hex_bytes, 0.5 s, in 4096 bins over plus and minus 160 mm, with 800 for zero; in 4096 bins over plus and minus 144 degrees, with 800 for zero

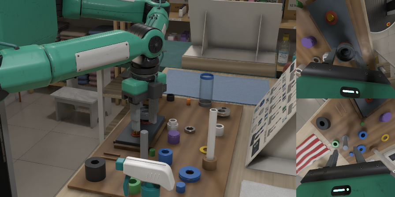R -6 445 908, 0 100 0, 69 0 73, 50. L -2 547 1204, 0 100 0, -65 0 76, 57. Base. Camera 619, 0 39 92, 100 -1 0

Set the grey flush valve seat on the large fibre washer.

8008008008008008008CA7FF7F988780080080091D800800800
